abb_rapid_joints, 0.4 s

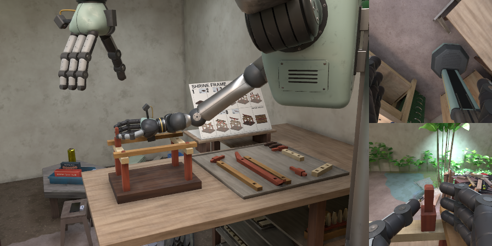R joints 52 39 -90 67 22 17 154, 749 -129 212, 72 68 -11, 69 -72 12, 27, tips 0 -24 145, 23 21 146, 0 21 147, -23 21 147. L joints -15 137 28 121 -67 41 -121, 429 316 485, 0 0 -100, 0 -100 0, 126, tips 0 76 145, 23 -74 147, 0 -74 147, -23 -74 147. Torso joints 926. Base. Camera -62 863 559, 46 -86 -24, -89 -46 -3
T_ROB_R: MoveAbsJ [52.4,38.5,-90.1,66.7,22.3,17.3,153.6], vmax, fine, tool0;
T_ROB_R: g_MoveTo 27.3;
T_ROB_R: Set_thumb [0.0,-23.8,144.9];
T_ROB_R: Set_index [23.0,21.3,146.5];
T_ROB_R: Set_middle [0.0,21.2,146.8];
T_ROB_R: Set_ring [-23.0,21.4,147.0];
T_ROB_L: MoveAbsJ [-14.8,137.5,28.4,121.3,-66.8,40.8,-121.4], vmax, fine, tool0;
T_ROB_L: g_MoveTo 126.1;
T_ROB_L: Set_thumb [0.0,75.7,144.9];
T_ROB_L: Set_index [23.0,-74.1,146.5];
T_ROB_L: Set_middle [0.0,-74.1,146.5];
T_ROB_L: Set_ring [-23.0,-74.1,146.5];
Set_torso [926.2];
Set_base [0.0,0.0,0.0];

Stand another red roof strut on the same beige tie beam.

T_ROB_R: MoveAbsJ [52.8,46.2,-90.3,75.8,20.8,15.5,152.7], vmax, fine, tool0;
T_ROB_R: g_MoveTo 32.1;
T_ROB_R: Set_thumb [0.0,-25.5,144.8];
T_ROB_R: Set_index [23.0,24.0,146.5];
T_ROB_R: Set_middle [0.0,23.8,146.8];
T_ROB_R: Set_ring [-23.0,24.1,147.0];
T_ROB_L: MoveAbsJ [-14.7,137.5,28.4,121.4,-66.8,40.8,-121.3], vmax, fine, tool0;
